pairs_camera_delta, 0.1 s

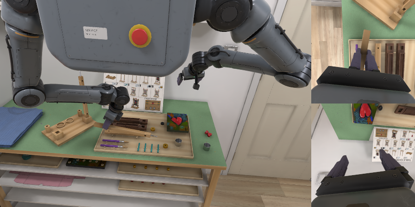R 173 -120 1090, -10 30 95, -98 14 -15, 94. L -251 112 1056, -45 70 55, 24 -50 83, 18. Base. Camera 1593, 5 -85 -52

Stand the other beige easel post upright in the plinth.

R: position x=+2 y=-2 z=+1 rotation rx=+0.1 ry=+0.1 rz=-0.1 | L: position x=+2 y=-2 z=+1 rotation rx=+0.1 ry=+0.1 rz=-0.2 grip=-18 | base forward=-18 left=+13 turn_left=-1.1
